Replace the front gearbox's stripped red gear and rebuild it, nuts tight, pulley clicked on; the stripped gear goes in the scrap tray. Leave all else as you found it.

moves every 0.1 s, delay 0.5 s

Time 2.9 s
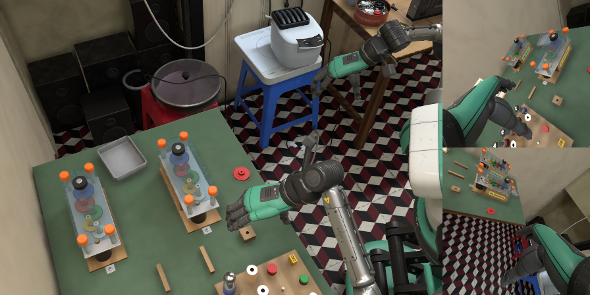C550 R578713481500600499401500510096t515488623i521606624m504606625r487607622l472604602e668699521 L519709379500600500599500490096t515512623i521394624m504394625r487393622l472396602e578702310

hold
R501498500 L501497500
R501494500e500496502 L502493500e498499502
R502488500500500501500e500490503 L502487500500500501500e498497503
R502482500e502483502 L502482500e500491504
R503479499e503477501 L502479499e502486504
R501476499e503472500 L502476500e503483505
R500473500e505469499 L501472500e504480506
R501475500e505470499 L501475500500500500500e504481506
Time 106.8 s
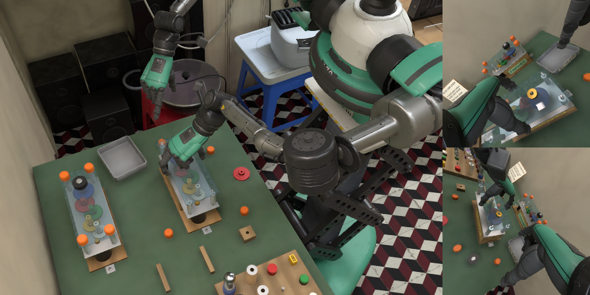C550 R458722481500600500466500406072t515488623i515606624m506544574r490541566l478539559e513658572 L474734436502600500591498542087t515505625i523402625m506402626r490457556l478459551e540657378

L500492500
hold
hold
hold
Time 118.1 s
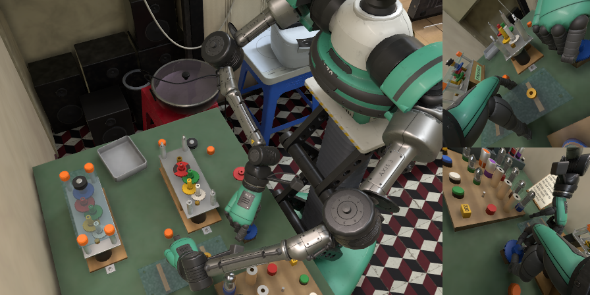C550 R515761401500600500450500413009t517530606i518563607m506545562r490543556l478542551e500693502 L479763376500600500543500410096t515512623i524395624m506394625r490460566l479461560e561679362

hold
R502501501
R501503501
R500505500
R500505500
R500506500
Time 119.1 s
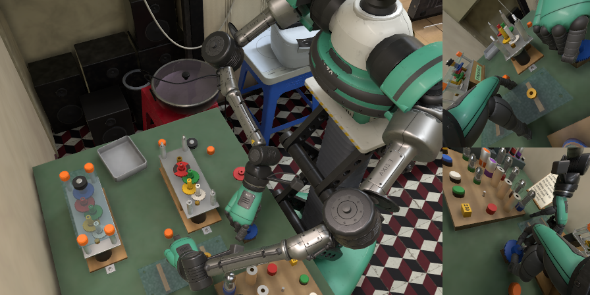C550 R515762401500600500450500413008t518530606i518563608m506545562r490543556l478542551e500694502 L480763376500600500543500410096t515512623i524395624m506394625r490460566l479461560e561679362

hold
Rt500502499i501496499
R500500500500499500500t500500501i500499500
Rt500499500i500501500
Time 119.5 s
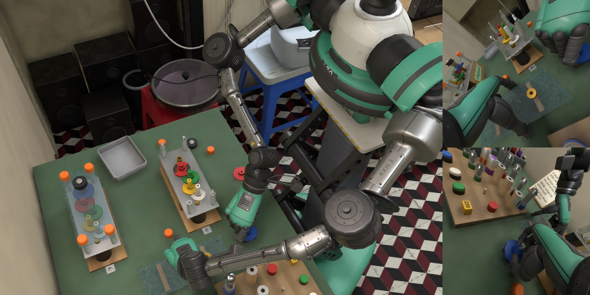C550 R516764401500600500450500413008t518530606i518563608m506545562r490543556l478542551e500695502 L480763376500600500543500410096t515512623i524395624m506394625r490460566l479461560e561679362

R500500500500499500500t500498500i500502500
R500500500t500497500i500502499
R500497500t500497501i500503500
R500489500500501500500t499496500i499505500m500499504r500498504l501498502
R500478501500503500500t500500499i500501500m500498507r500499503l500499503
R498466503500504500500i500499500m500499508r500498507l501498505e491487502
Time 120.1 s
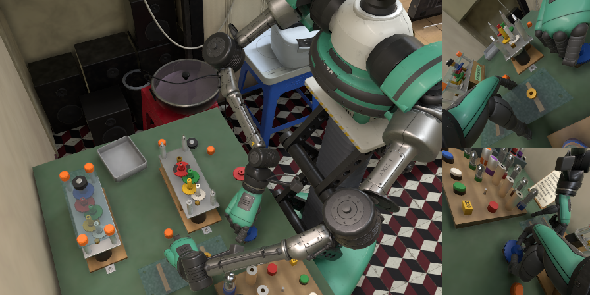C550 R516764401500600500451500413011t518529607i518564608m506545562r490543556l478542551e500694502 L480763376500600500543500410096t515512623i524395624m506394625r490460566l479461560e561679362

R495457505500504500500m500500507r500499505l500499504e487483505
R488453510500504500500t500501500r500500504e485480511
R481456517500504500500m500500503r500500502l500500502e485480518
R473461523500503500500r500500502
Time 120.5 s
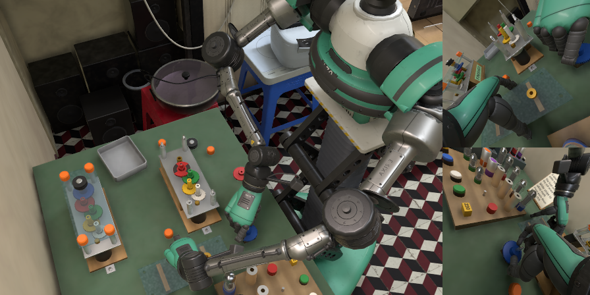C550 R515760401500600500449500414016t517525607i517568608m506544566r490542559l478541553e499693502 L480763376500600500543500410096t515512623i524395624m506394625r490460566l479461560e561679362

R467469528501503500500l501500502
R463477531501504499500
R461484533500504499500r500499501
R460490534500504500500l500499501e498484540
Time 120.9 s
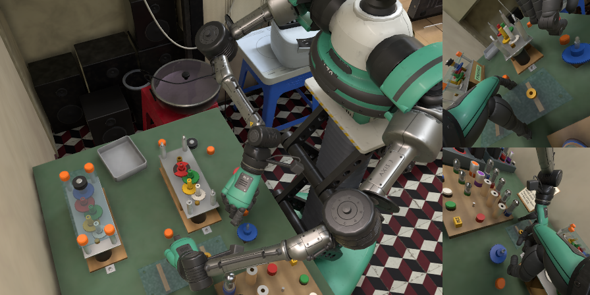C550 R511742405500600500444499417013t518527606i518566608m506544573r490541564l478540557e494686507 L480763376500600500543500410096t515512623i524395624m506394625r490460566l479461560e561679362

R459494535500504500500e501484539
R459498535501504500500e503485537
R459503534501504500500
R463512530500504500500
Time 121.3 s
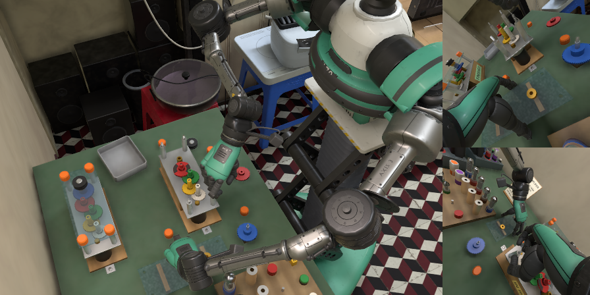C550 R496732418500600500440500420013t518527606i518566608m506544574r490541566l479540559e490679522 L480763376500600500543500410096t515512623i524395624m506394625r490460566l479461560e561679362

R470520524500504500500
R483522515500504500500
R493520506500504500500
R499517501500504501500
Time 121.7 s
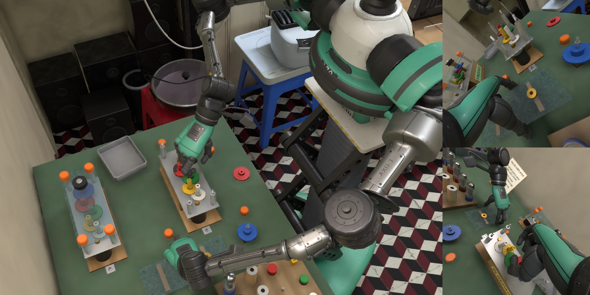C550 R479731432500600500436500423013t518527606i518566608m506544574r490540566l478539560e492673537 L480763376500600500543500410096t515512623i524395624m506394625r490460566l479461560e561679362

R501514499500503501500t500503500i500497500
R501508500500502500500t500505500i500495500
R500503500
R500500500500499500500t500503500i501495500
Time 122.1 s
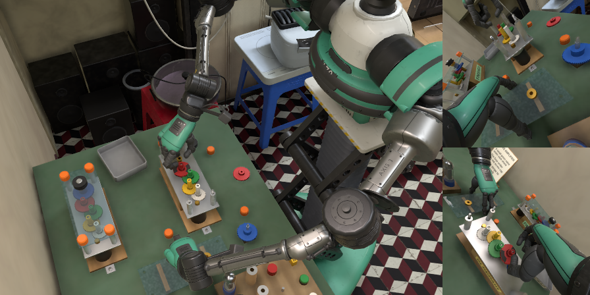C550 R471739440501600500431500427013t518527606i518566608m506544574r490540566l478539560e494675542 L480763376500600500543500410096t515512623i524395624m506394625r490460566l479461560e561679362

Ri501495500
Rt500502500i501495500
Rt500502500i500495500
Rt500503500i499500500
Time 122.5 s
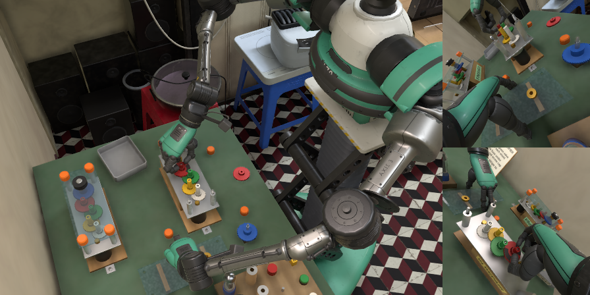C550 R471743439500600500429500429007t518531606i518562608m506544574r490540566l478539560e495677541 L480763376500600500543500410096t515512623i524395624m506394625r490460566l479461560e561679362

Rt500502500i500501499
Rt500501499i500497498
Rt500502498i501493497m500500497r500500497l501500498
hold
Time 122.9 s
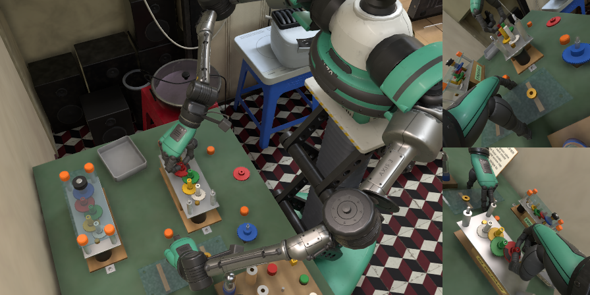C550 R471743439500600500430500429002t518534606i519558608m506544574r490540566l478539560e495677541 L480763376500600500543500410096t515512623i524395624m506394625r490460566l479461560e561679362

R500494500500498500500t500503498m500500497r500500497l501501497
R501485501500496500500m500500497r500500497
R505480504500495500500m500500497r500500497l501500497
R510482508500494500500t501504499m500500497r500500497l500500498
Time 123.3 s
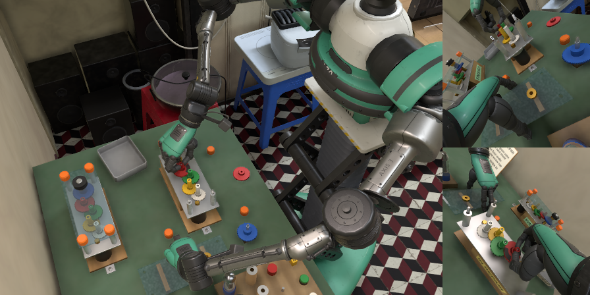C550 R471743439500600500430500429001t517535606i518558608m506544573r490540565l479539559e495677541 L480763376500600500543500410096t515512623i524395624m506394625r490460566l479461560e561679362

R519493514500494500500i501495498m500500497r500500497l500500498
R527507521500494500500m500500497r500501497l500500498e510496523
R534519526500494500500e513498525
R536523527500494500500m500500497r500501498l500501498
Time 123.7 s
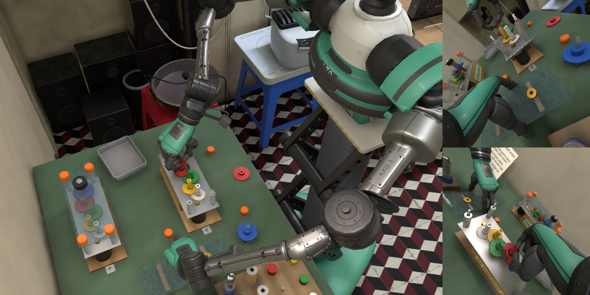C550 R471738440500600500433500426001t517535606i519556608m507544569r490540561l479539556e494675543 L479763376500600500543500410096t515512623i524395624m506394625r490460566l479461560e561679362

R536526527500494500500
R534528526500494500500
R528535521500494499500m500501499r499501499l500501499
R520543514500495499500
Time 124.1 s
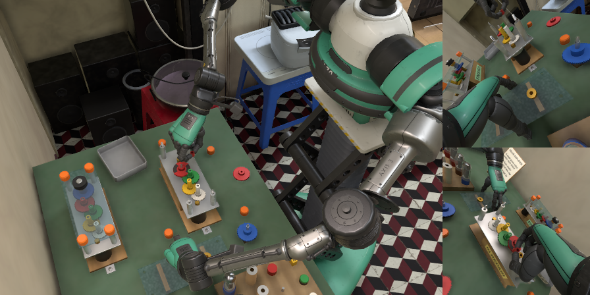C550 R481740448500600500440500420001t518534606i519556608m507544565r491540558l479539553e498673551 L480763376500600500543500410096t515512623i524395624m506394625r490460566l479461560e561679362

R511544508500495500500
R505538504500494500500r500502499
R501528502500494500500
R500519500500494500500
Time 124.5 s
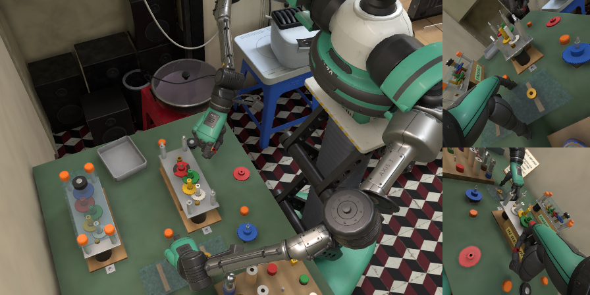C550 R495752458500600500447500415001t518534606i519556608m507544563r490541557l478541552e505675560 L480763376500600500543500410096t515512623i524395624m506394625r490460566l479461560e561679362

R500510500500496500500t500502499i500498499r500499500e497501495
R500504500500497500500t500499500i500501500e497498497
R500500500e498498499
Rt500498500i500502500
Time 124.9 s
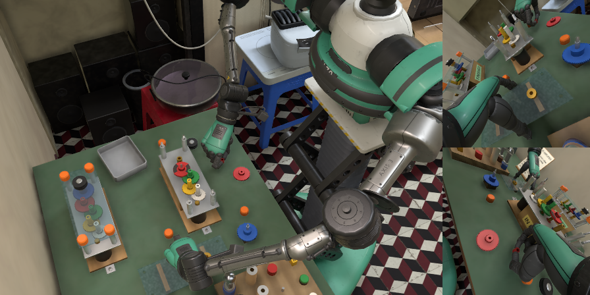C550 R499768460500600500454500411001t518534606i519556608m507545563r490543556l478541551e507680558 L479763376500600500543500410096t515512623i524395624m506394625r490460566l479461560e561679362

Rt500497500i500502500
Rt500496500i499504500
Rt500494500i499509499m500499505r500499502l500500503
Rt500497500m500499506r500499506l500499503
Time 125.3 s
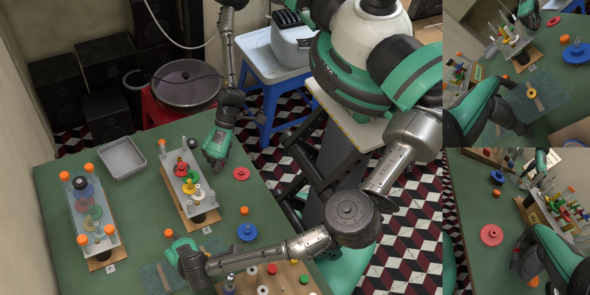C550 R498770460500600500458500409002t518534606i519557608m507545563r490542556l478541551e506680557 L480763376500600500543500410096t515512623i524395624m506394625r490460566l479461560e561679362

Rt500500501i500502500m500500506r500499505l501498506
R500493500t500498500i500503500m500500506
R500482500m500500505r500501504l500500503
R496469497500502500500i499503500l500500502
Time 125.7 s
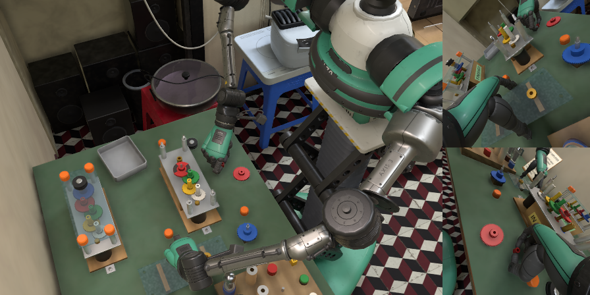C550 R499770460500600500458500409009t518529606i518562608m507544564r490542556l478541552e506680557 L480763376500600500543500410096t515512623i524395624m506394625r490460566l479461560e561679362

R490458492500505500500m500500502r500500502l500500502
R483452486500508500500r500500502
R476452482500511500500r500499501
R472455478500513500500r500499501e485490485
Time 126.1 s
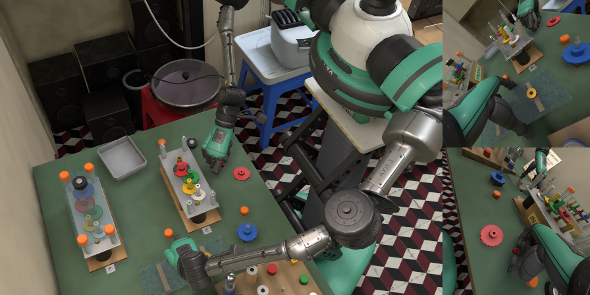C550 R499767460500600500458500409015t518526606i518568608m507544572r490541562l479539557e506679558 L480763376500600500543500410096t515512623i524395624m506394625r490460566l479461560e561679362

R469458476500513500500e482490478
R466464474500513500500
R465471473500514500500
R469488476500511500500
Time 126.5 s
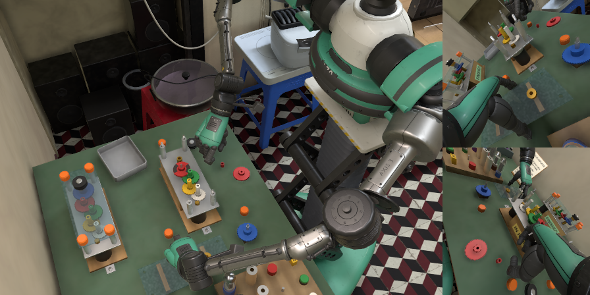C550 R492749455500600500449500414016t518525606i517569608m507544574r490541565l478539559e503674558 L480763376500600500543500410096t515512623i524395624m506394625r490460566l479461560e561679362

R476508482500506500500
R486522489
R494525495
R499522499
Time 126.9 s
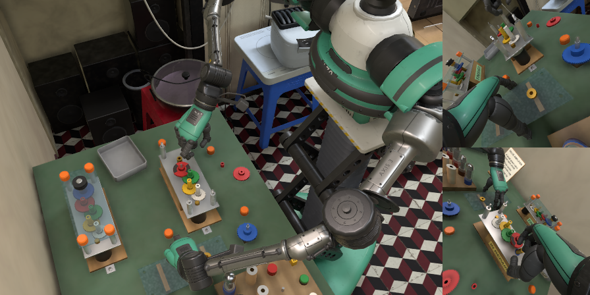C550 R478734445500600500433500426016t518525606i517569608m507544574r490540566l478539559e496671548 L480763376500600500543500410096t515512623i524395624m506394625r490460566l479461560e561679362

R500518501i500499500
R500512500t500506500i501494500
Rt500509500i501492500
Rt500502499i500498499m500500499
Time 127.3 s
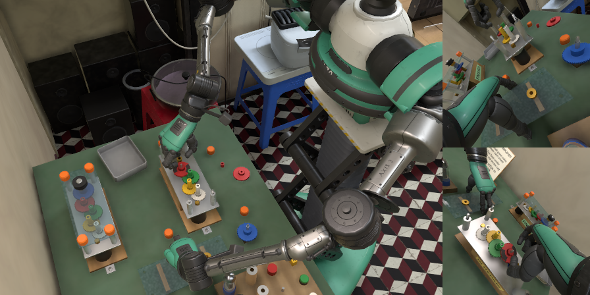C550 R471740439501600500429501429016t518525606i517569608m507544574r490540566l478539559e494675541 L479763376500600500543500410096t515512623i524395624m506394625r490460566l479461560e561679362

R500499500500499500500t500503498i500497498m500500497r500500497l501500498
Rt501504498i501496498
Rm500500497r500500497l501500497
Rt500499502i500500502m499500503r500500503l500500502
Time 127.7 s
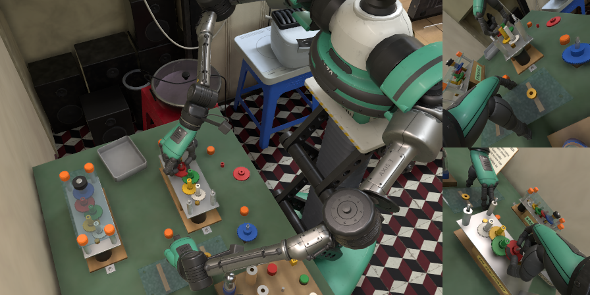C550 R471745439500600500429500429009t517530606i518564608m507544574r490540566l478539559e494677540 L480763376500600500543500410096t515512623i524395624m506394625r490460566l479461560e561679362

Rt500498501i500500501m500500503r500500503
Rt500501499i500498499m500500501r500501500l500500501
R500495501500498500500t500504498i500495498m500500497r500500497l500500497
R501486501500494500500t500506498i501495498l501500497
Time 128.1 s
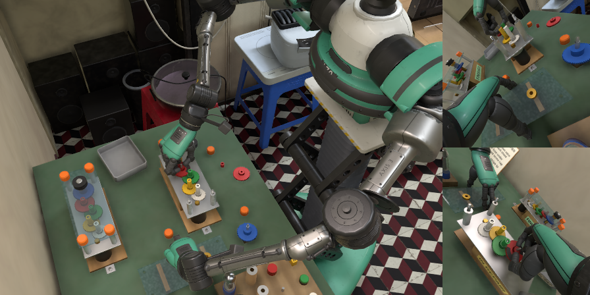C550 R471745439500600500430500429003t518534605i518561606m507544571r490540563l479539557e494677540 L480763376500600500543500410096t515512623i524395624m506394625r490460566l479461560e561679362

R500476501500491501500i501495498m500500497r500500497l501500497e497484506
R498471502500490500500i501494498m500500497r500500497l501501498
R488471507500490500500m500500497l500500498
R474475515500490500500t500505498m500500497r500500497l500500498
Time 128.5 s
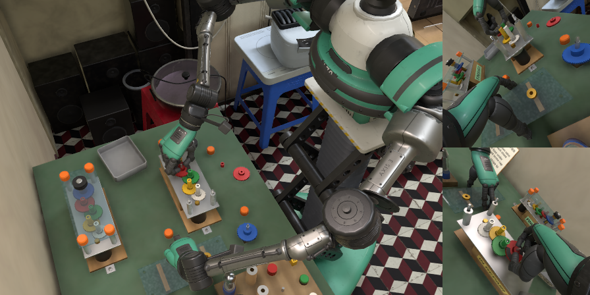C550 R471745439500600500431500428003t518534605i518560607m506544572r490540564l479539558e494677541 L480763376500600500543500410096t515512623i524395624m506394625r490460566l479461560e561679362

R461483521500491500500i501494497m500500497l500500498
R454492525500491500500m500500497r499501498l500501498
R451500527500491500500
R451506527500491500500m500501498r499501498l500501499
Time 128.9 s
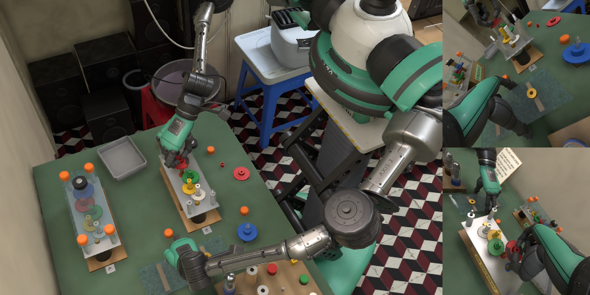C550 R469734440500600500441500419003t518534606i518560608m506544568r491540560l479540555e494670544 L480763376500600500543500410096t515512623i524395624m506394625r490460566l479461560e561679362

R453513526500490500500
R456520524500490500500
R460529521500490501500t501506498m500501499r500502499l500501499
R466538518500490501500
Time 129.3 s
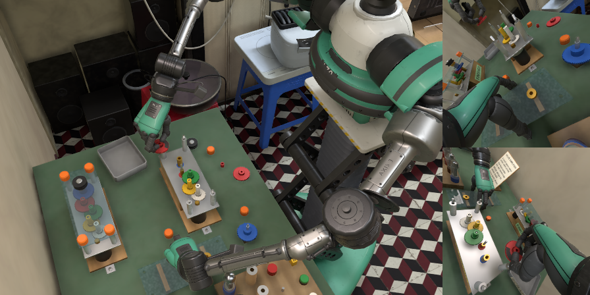C550 R451730450500600500452500412003t518534606i518560608m506544565r490541558l479540552e495665549 L480763376500600500543500410096t515512623i524395624m506394625r490460566l479461560e561679362

R474546515500490501500
R481550510500491501500
R488549506501491501500
R493543503501491501500
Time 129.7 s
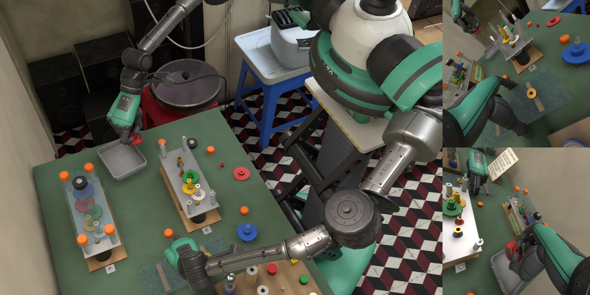C550 R433738460501600500464500407003t518534606i518560608m506545563r490542556l478541551e494669545 L480763376500600500543500410096t515512623i524395624m506394625r490460566l479461560e561679362

R497533502500490501500
R499523501500490501500
R499513501500492501500t500503499i501497499
Rt500499500i500501500
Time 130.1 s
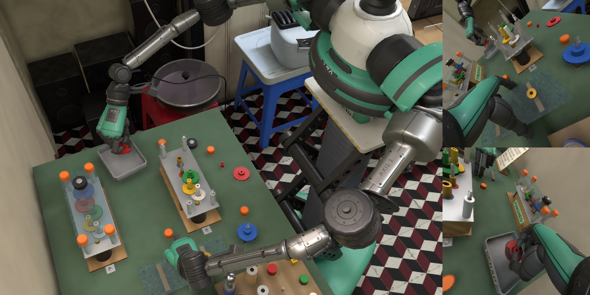C550 R425758465501600500477500403003t518534606i518560608m506546563r490543556l478542551e493680531 L479763376500600500543500410096t515512623i524395624m506394625r490460566l479461560e561679362

R500501501
Rt500498500i499502500
R500501501501500500500t500497500i499502500
Rt500496501i499503500
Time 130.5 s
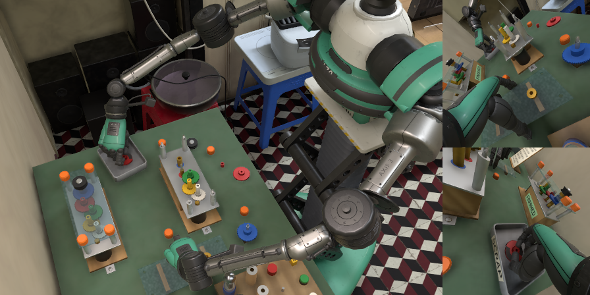C550 R424768465501600499491499400003t518534606i518560608m506546563r490543556l478542551e493685517 L480763376500600500543500410096t515512623i524395624m506394625r490460566l479461560e561679362

Rt499493501i499508500m500499505r500498503l500500502
Ri499509500m500499506r500498506l501498505
Rt499495501i499508500m500500506r500499504l501497505
R500499500t499497500m500500506r500500502l501498505
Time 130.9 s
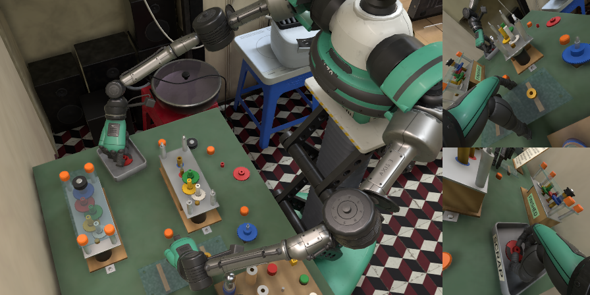C550 R424769466500600500491500400007t518532606i518562607m506546563r490543556l478542551e493685517 L480763376500600500543500410096t515512623i524395624m506394625r490460566l479461560e561679362

R500491500500501500500m500499505r500500502l500500503
R500479500500503500500t500502499i500499500m500499504r500499505l500500503e497489527
R502464500500504500500t501505499i501496499m500499500r500500503l500500501e496481539
R506454500500505500500t500501500i500499500m500500501r500500503l501500501e497477542
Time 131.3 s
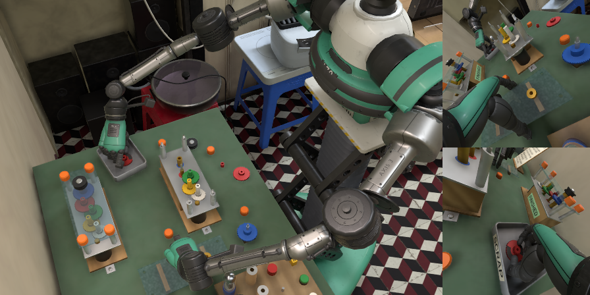C550 R424768466500600500492500400017t517525607i517571607m506545568r490541561l479540555e493685516 L480763376500600500543500410096t515512623i524395624m506394625r490460566l479461560e561679362

R512448499499505500500t500499500e500475542
R518446498499505500500t500501500i500498500m499500500r500499500e503474540
R527450497500504499500t500498500i500500501m500500501r500500501e506474537
R534455495500504499500t500501500i500497500m500500499r500500499
